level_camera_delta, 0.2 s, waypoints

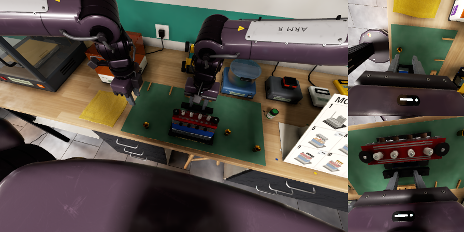R 95 462 325, 0 100 0, -97 0 25, 40. L -147 413 325, 0 100 0, 25 0 97, 35. Base. Camera 1359, 0 86 51, 100 0 0

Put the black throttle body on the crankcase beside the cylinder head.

R501508501500499500490 L500500500500500500500 B500500500
